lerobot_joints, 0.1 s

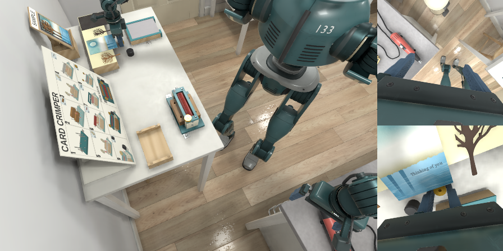R joints 103 95 -128 63 -80 68 4, 261 -711 16, -1 -1 -100, -61 -79 1, 28. L joints 98 53 -91 91 -85 96 -142, 498 299 202, 0 0 -100, 0 -100 0, 110. Torso joints 425. Base. Camera 761 78 832, -37 -27 -89, -61 79 1
{"right_j1.pos": 103.2, "right_j2.pos": 95.2, "right_j3.pos": -127.8, "right_j4.pos": 63.3, "right_j5.pos": -80.0, "right_j6.pos": 67.6, "right_j7.pos": 4.2, "right_grip.pos": 26, "left_j1.pos": 98.0, "left_j2.pos": 53.3, "left_j3.pos": -90.6, "left_j4.pos": 90.7, "left_j5.pos": -85.2, "left_j6.pos": 95.6, "left_j7.pos": -142.3, "left_grip.pos": 100, "t1.pos": 425.3, "forward.pos": 0.0, "left.pos": 0.0, "turn_left.pos": 0.0}

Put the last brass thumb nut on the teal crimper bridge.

{"right_j1.pos": 103.2, "right_j2.pos": 95.2, "right_j3.pos": -127.9, "right_j4.pos": 63.3, "right_j5.pos": -80.0, "right_j6.pos": 67.5, "right_j7.pos": 4.2, "right_grip.pos": 0, "left_j1.pos": 98.0, "left_j2.pos": 53.3, "left_j3.pos": -90.6, "left_j4.pos": 90.7, "left_j5.pos": -85.2, "left_j6.pos": 95.6, "left_j7.pos": -142.3, "left_grip.pos": 100, "t1.pos": 425.3, "forward.pos": 0.0, "left.pos": 0.0, "turn_left.pos": 0.0}
